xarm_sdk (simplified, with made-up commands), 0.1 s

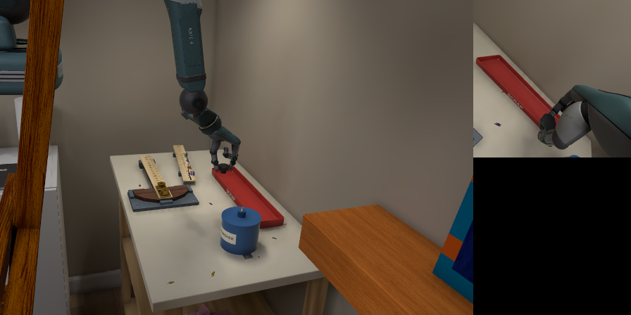R 584 48 164, 0 0 -100, 100 6 0, 17, tips 15 24 124, 15 66 125, 7 45 63. Camera 166 -987 618, 38 86 -36, 92 -37 8
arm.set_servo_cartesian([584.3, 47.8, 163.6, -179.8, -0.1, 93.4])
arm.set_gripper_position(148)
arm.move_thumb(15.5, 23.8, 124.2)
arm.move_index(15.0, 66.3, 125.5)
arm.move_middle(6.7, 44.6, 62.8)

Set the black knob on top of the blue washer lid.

arm.set_servo_cartesian([587.3, -11.5, 164.5, -179.8, -0.1, 86.9])
arm.set_gripper_position(11)
arm.move_thumb(16.4, 36.5, 121.3)
arm.move_index(16.8, 53.5, 122.2)
arm.move_middle(6.7, 44.6, 62.7)
